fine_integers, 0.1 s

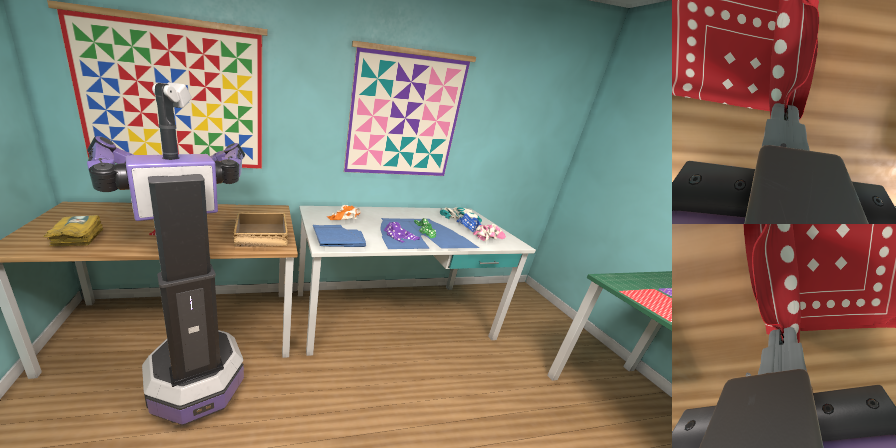R 481 -99 122, -16 2 -99, 32 95 -3, 3. L 364 -49 124, 26 -16 -95, -43 -90 3, 2. Base. Camera -1506 125 881, 77 -50 -39, -51 -86 9
48099,-9916,12226,-4903,-29342,69,278,36444,-4906,12408,29382,-6595,4471,207,0,0,0

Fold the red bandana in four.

47331,-12179,12211,-5527,-29225,18,525,35959,-6613,12384,29175,-7218,4424,0,163,2,325
